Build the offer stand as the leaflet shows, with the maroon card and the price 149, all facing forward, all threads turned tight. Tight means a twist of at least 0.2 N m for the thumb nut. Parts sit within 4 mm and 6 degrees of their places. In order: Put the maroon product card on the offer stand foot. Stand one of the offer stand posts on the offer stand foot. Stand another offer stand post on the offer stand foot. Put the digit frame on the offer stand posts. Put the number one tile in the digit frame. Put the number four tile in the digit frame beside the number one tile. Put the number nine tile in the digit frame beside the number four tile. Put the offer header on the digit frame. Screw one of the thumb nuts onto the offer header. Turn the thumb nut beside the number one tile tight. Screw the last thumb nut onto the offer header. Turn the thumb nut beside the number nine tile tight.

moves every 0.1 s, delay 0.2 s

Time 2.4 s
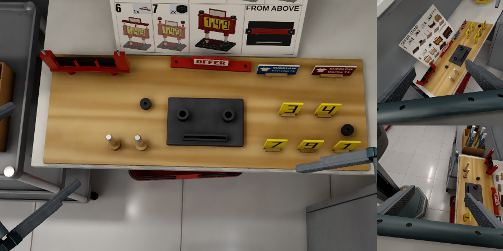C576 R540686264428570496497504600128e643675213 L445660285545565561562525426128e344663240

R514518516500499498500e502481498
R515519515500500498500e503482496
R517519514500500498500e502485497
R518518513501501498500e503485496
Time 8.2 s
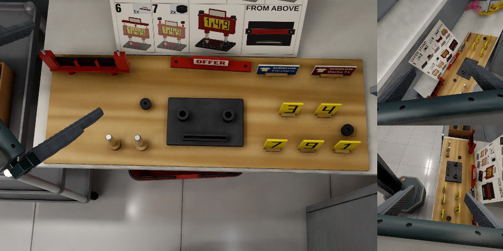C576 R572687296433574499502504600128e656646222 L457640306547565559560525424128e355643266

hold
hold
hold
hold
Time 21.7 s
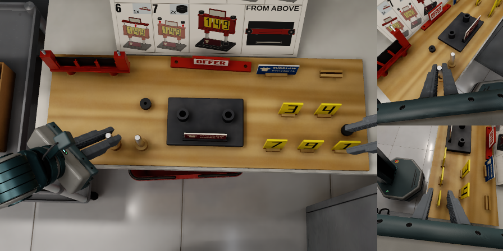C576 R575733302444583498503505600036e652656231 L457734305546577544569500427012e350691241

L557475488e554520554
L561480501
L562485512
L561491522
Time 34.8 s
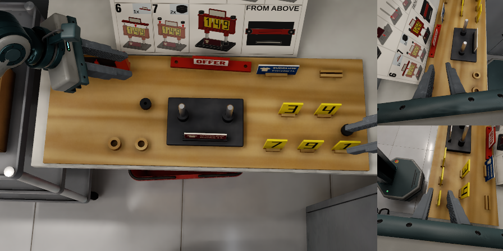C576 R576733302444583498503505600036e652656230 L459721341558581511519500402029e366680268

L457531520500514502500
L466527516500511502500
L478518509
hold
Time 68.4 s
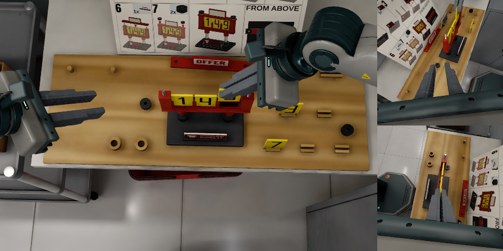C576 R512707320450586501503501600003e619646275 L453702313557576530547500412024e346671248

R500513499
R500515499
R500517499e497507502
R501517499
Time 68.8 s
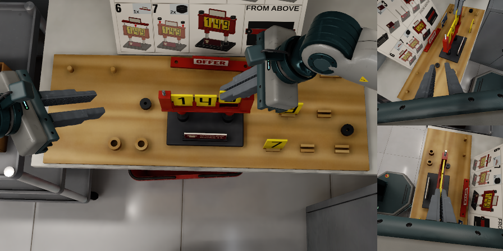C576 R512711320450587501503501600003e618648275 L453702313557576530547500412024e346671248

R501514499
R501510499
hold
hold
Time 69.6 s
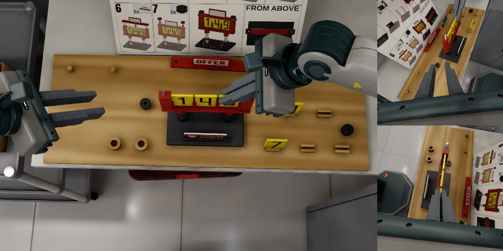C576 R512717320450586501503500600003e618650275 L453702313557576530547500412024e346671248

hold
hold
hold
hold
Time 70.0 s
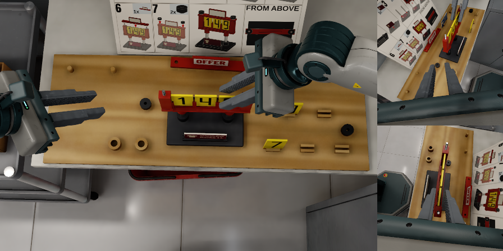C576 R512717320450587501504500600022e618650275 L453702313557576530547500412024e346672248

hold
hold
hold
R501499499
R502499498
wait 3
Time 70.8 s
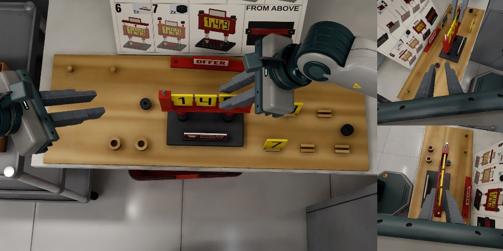C576 R512717320450587502504500600022e618650275 L453702313557576530547500412024e346672248

hold
R501485499500500500514
R502472499500500501500
R508462497501500503500
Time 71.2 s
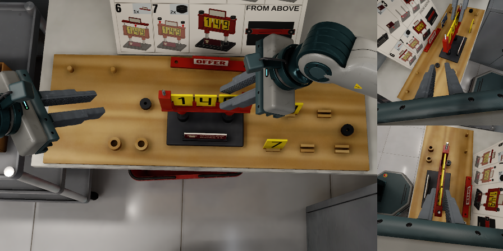C576 R512716320450587501504501600035e619650275 L453702313557576530547500412024e346672248

R517461495501500506500
R531469497501501508500
R541479501500501508500
R543495510500501508500
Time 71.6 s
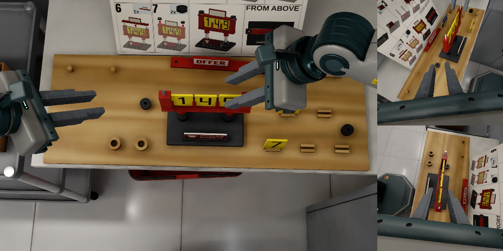C576 R515706319447585502504500600036e622646272 L453702313557576530547500412024e346672248

R538510520500501507500e516516483
R525526532500501506500e502521496
R512537542501502504500e488525509
R497545546501502503500e475528521
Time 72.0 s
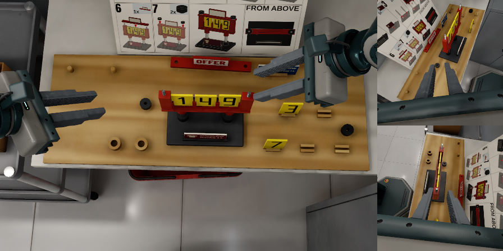C576 R528705323440580503505500600036e631649264 L454702313557576530547500412024e346671248

R485548548
R474548545501501502500
R465548541
R456546535501501501500
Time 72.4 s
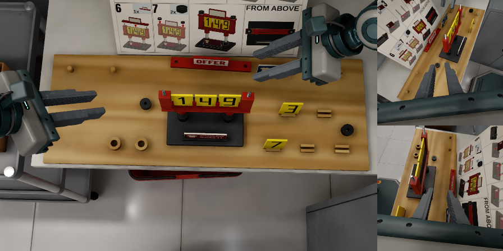C576 R527719338437577504506500600036e625657268 L453702313557577530547500412024e346671248

R451543529501502500500
R451537521
R457529513
R470518507
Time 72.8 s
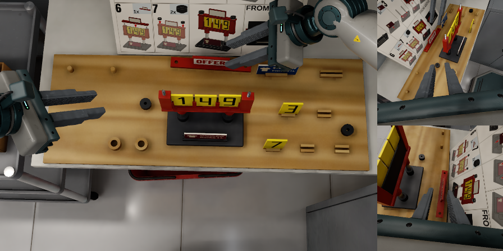C576 R514734350436576504507501600036e610667278 L453702313557577530547500412024e346671248

hold
hold
hold
hold
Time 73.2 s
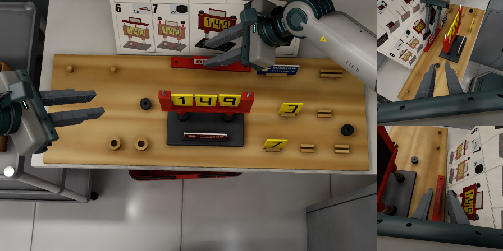C576 R504740352436577505508500600036e600671283 L453702313557576530547500412024e346671248

hold
R500512499
R500524499
R500529498
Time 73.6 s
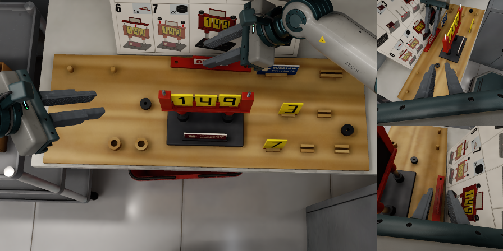C576 R504740352436577505508500600036e599672283 L453702313557576530547500412024e346671248

R500523498
R500514498
R500506499
hold
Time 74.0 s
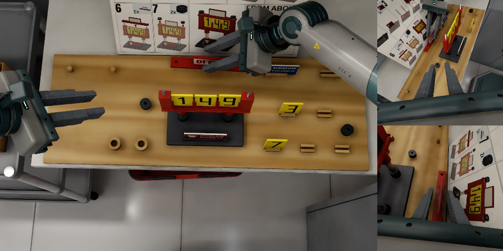C576 R504749352436577505508500600036e597676282 L453702313557576530547500412024e346671248

R501500499500500500464
hold
hold
hold
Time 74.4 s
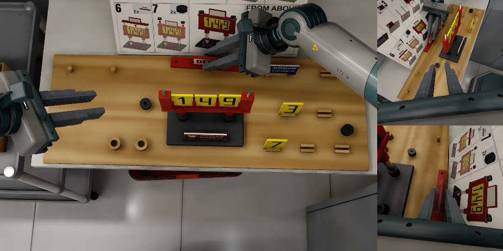C576 R504750352436577505508500600005e597677282 L453702313557576530547500412024e346671248

hold
hold
hold
R499485499501500503500
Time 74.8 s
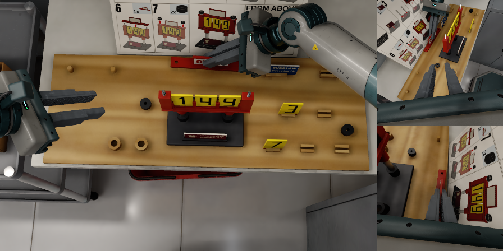C576 R504750352436577505508500600005e597677282 L453702313557576530547500412024e346671248

R499470498501500506500
R499451496501500510500e516488496
R501439492501499512500
R507434486501499512500
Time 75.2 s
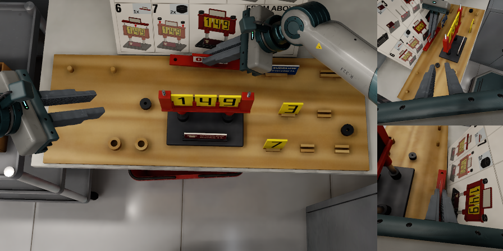C576 R504745352433574506508500600005e598677282 L453702313557576530547500412024e346671248

R512433479500499510500
R518436473500499508500
R521439468500498506500
R523443463500498504500
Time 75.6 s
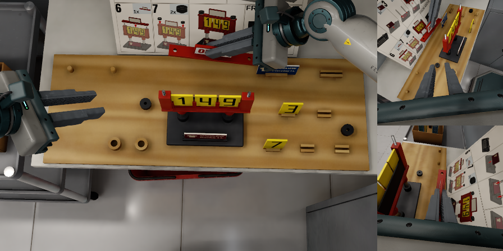C576 R506725348425566506508499600005e608671278 L453702313557576530547500412024e346671248

R523446460
R520450456499498501500e534472478
R514455453499498499500e529472480
R502465456499498497500
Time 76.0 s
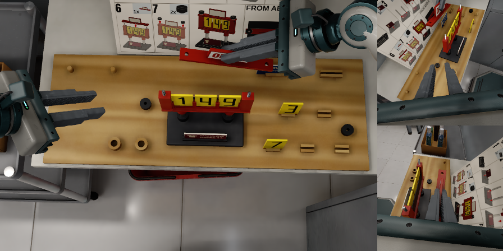C576 R513706337422563506507499600005e621664271 L453702313557576530547500412024e345671248

R489475462499498495500
R474489471499498492500
R463500480499498490500
R463507488499498488500
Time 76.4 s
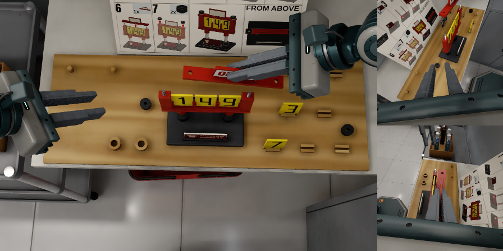C576 R513696324425566504505500600005e629655265 L454702313557576530547500412024e346671248

R470509494500499488500
R482507497500499491500
hold
hold
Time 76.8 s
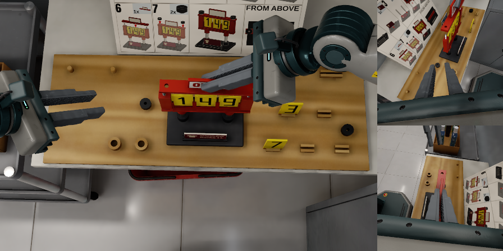C576 R502698321433574502503500600005e620649273 L453702313557576530547500412024e346671248

hold
hold
hold
hold
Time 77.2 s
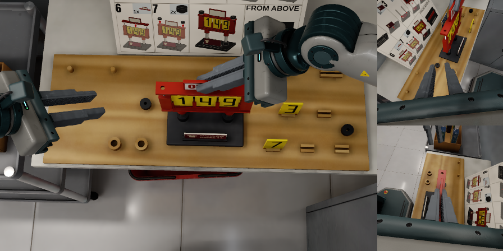C576 R501699320435576502503500600005e617648276 L453702313557576530547500412024e346671248

hold
R500503498501501499500
R500506498
R500508498
R501509498
R501509498
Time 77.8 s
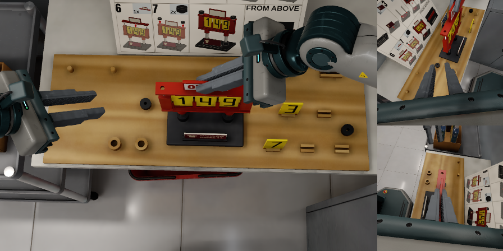C576 R500699320436577502504500600005e617648276 L453702313557576530547500412024e346671248

R501510499
R501510499
R501511499
R500509499
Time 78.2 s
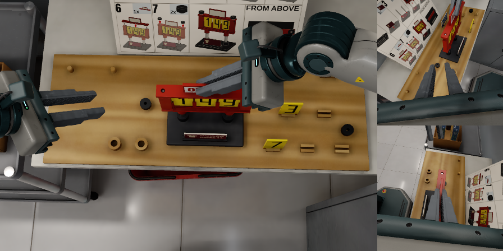C576 R500703320436577503504500600005e617650276 L453702313557576530547500412024e346671248

R500507499
hold
hold
R501501498
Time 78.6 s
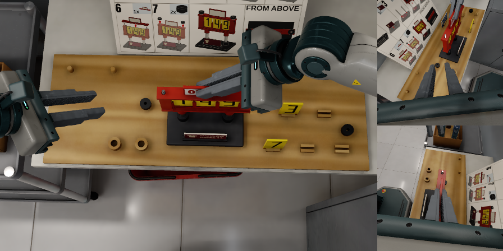C576 R500706320436577503504500600005e617651276 L453702313557576530547500412024e346671248

hold
hold
R501501499500500500519
R501500499
hold
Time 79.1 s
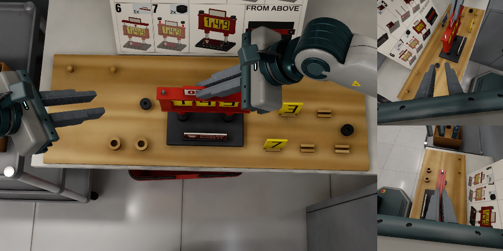C576 R500706320436577503504500600005e617651275 L453702313557576530547500412024e346671248

hold
hold
hold
hold
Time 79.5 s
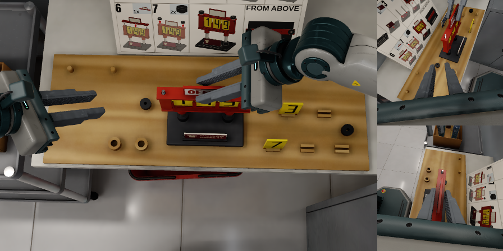C576 R500707320436577503504500600024e617652275 L453702313557576530547500412024e346671248

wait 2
R501487499500500500516e498489502 L507514504499503502518
R501475498e500483501 L513530510499505503500
R503468496500500501500e504484498 L520546515498508505500
R507471492500500503500 L523555519497509506500
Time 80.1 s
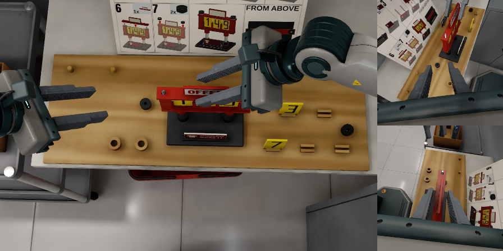C576 R500705320436577503504500600040e617651276 L454704314557577529546500411042e346672249

R518476486500500505500 L524559520497510508500
R530481481500500507500 L525561520497511508500
R543490482500499507500 L525562520498511509500
R551500487500499507500 L525561520498510509500
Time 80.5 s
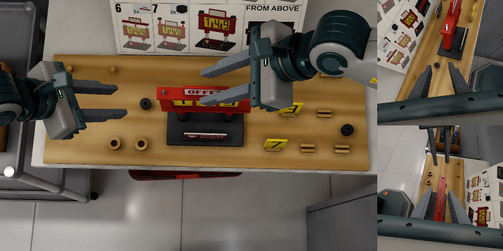C576 R503696318434575503504500600040e620647273 L461722320554582521537499407042e355680257

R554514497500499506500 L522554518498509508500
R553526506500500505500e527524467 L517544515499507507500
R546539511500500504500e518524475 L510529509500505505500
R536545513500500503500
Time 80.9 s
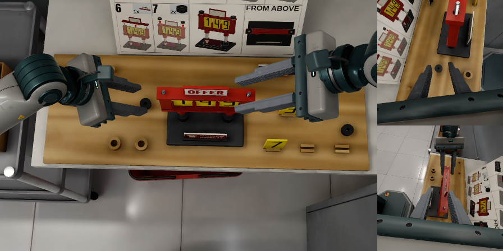C576 R519697315428570503504500600040e633651261 L469741327548587512526499403042e367688266

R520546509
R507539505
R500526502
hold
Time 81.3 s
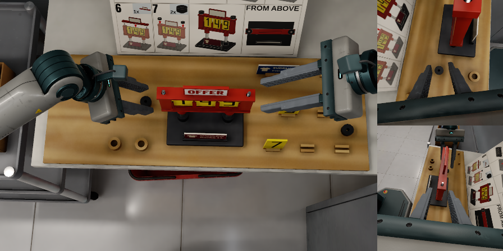C576 R530712319426567502503500600040e638660254 L471746328546588511522500403042e373690268

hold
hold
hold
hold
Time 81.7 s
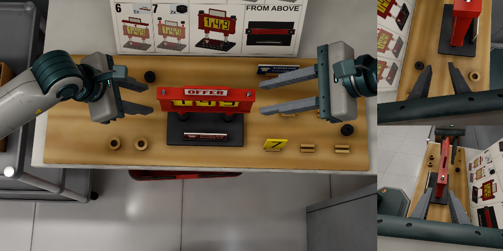C576 R530716319426567503503500600040e637662254 L471746328546588511522500403042e373690268

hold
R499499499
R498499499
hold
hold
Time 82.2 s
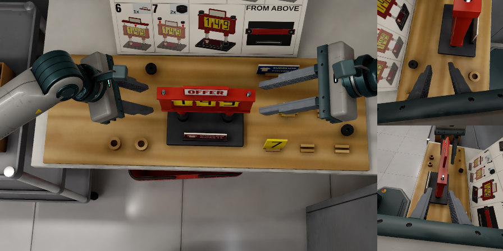C576 R530716319426567503504500600040e637662254 L471746328546588511522500403042e373690268

hold
L499494507499496504500
L499488515497491508500
L500485522496487511500
L500486524495484514500
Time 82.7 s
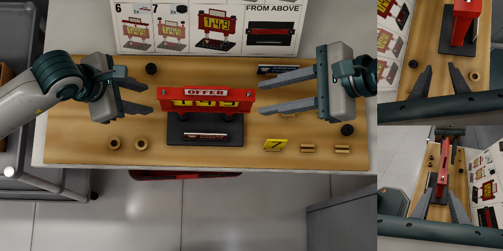C576 R530716319426567503504500600040e637662255 L470746329545589511523500403042e373690269

L500489525494483515500
L500492524494482515500
L500498523493482515500
L501503521492482515500
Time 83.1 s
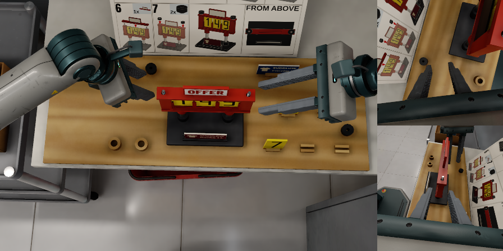C576 R530716319426567503504500600040e637662255 L471742336531594512538499408042e382685278

L502508521492483514500
L502513520491483514500
L503515517492485512500
L503515513493488509500
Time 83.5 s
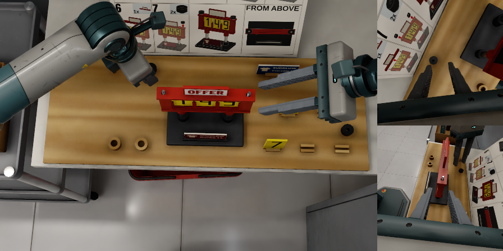C576 R530716319426567503504500600040e637662255 L471743345511599507558499418042e399681288

L502510507496492506500
hold
L499501500
hold
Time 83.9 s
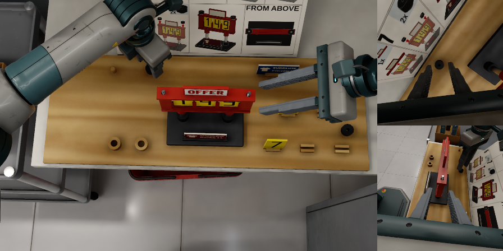C576 R530716319426567503504500600040e637662254 L472748349501600500567499426042e408680291

hold
hold
L499508500
L499516500
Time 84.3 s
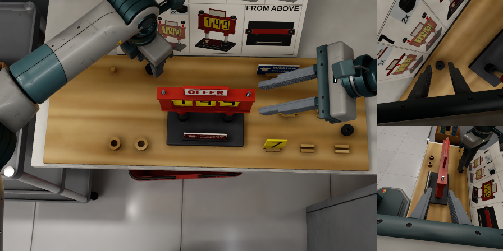C576 R530716319426567503504500600040e637662254 L472748350500600500569500427042e410680291

L499519499
L499516499
L499510499501500500500
hold
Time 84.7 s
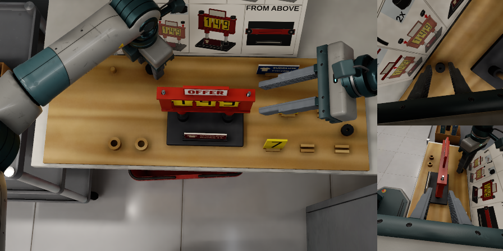C576 R530716319426567503504500600040e637662254 L472753350500600499568500427042e410682291

hold
L499500499500500500460
L499499499500500500460
L499499499500500500464
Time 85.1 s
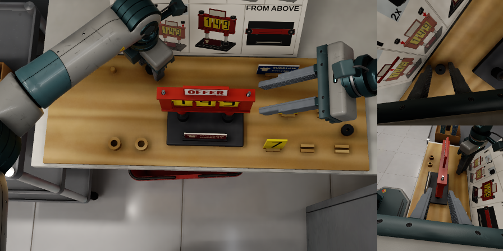C576 R530716319426567503504500600040e637662254 L472755350500600500568500427036e410683291

hold
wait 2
L499486497501497499500
L497471494502495498500
L494456486503492498500
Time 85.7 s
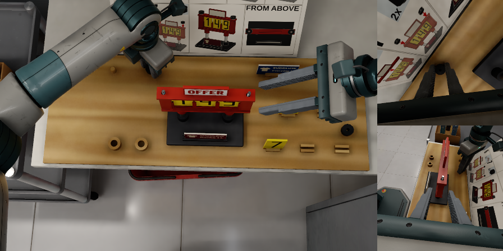C576 R530716319426567503504500600040e637662254 L472754350500600500569500428025e410683291

L490447478503490498500
L488443469502489498500
L488442463502489498500
L489444459501490498500
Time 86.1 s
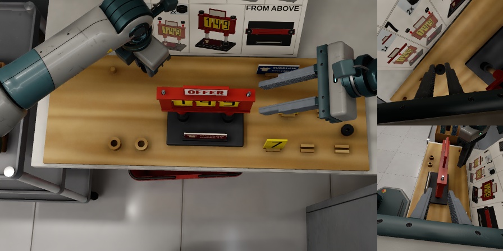C576 R530716319426567503503500600040e637662254 L471742346502600504575501434025e404679290

L491445457501490499500e475477497
L496445455501489499500e477461501
L502446455500488500500e483454504
L511448459500487500500e494449508
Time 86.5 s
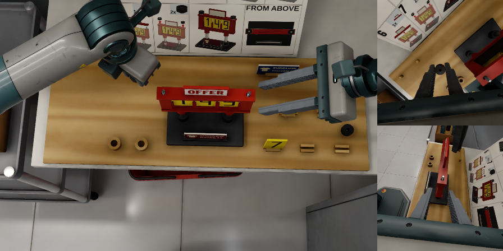C576 R530716319426567503503500600040e637662254 L467722331503600507583501444025e391671288

L520453465499487500500e509452512
L531463477499486500500e522460515
L537475489499486500500e533464517
L534490499499486501500e533474515
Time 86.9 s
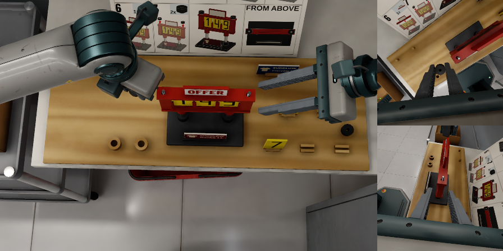C576 R530716319426567503503500600040e637662255 L473706320502600508590502457025e391655291

L527501504499488501500e530487512
L516504504499491500500
L508503502
L502500500
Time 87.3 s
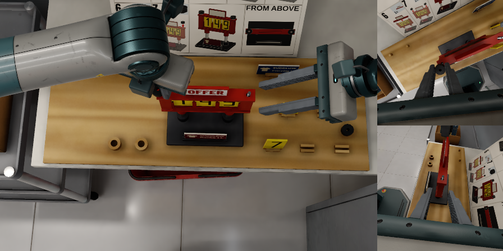C576 R530716319426567503504500600040e637662255 L482705321500600507595502468025e399649295

hold
hold
hold
R493505499 L499501499
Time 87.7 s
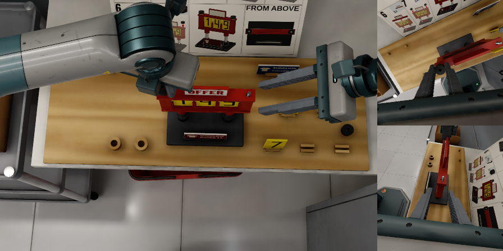C576 R530716319426567503504500600040e637663255 L483705321500600507596502471025e401649295

R487510499e491504509 L499502499
R482514499e489505511 L498503499
R480516500 L498503499
R480516499 L498504498
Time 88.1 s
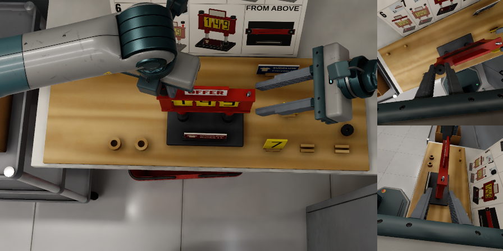C576 R528718319426567503503500600040e636663255 L483706321500600507596502471025e401650295

R482515500 L499504498499500500500
R488510500
hold
hold
